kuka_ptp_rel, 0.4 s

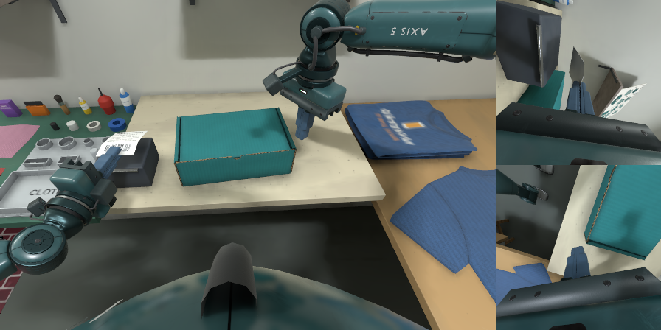R joints 105 32 -106 92 -78 82 -69, 495 -140 165, 0 0 -100, 81 59 0, 0. L joints 35 74 -76 127 126 49 -152, 475 254 141, 98 -20 -2, 3 0 100, 0. Torso joints 432. Base. Head -3 48. Camera 108 -4 498, 67 -4 -74, -5 -100 0

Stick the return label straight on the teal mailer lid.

R: GRIP(4.4)
L: PTP_REL {A1 0.17, A2 -0.93, A3 0.10, A4 0.09, A5 -0.27, A6 0.79, A7 -1.21}
L: GRIP(0.1)
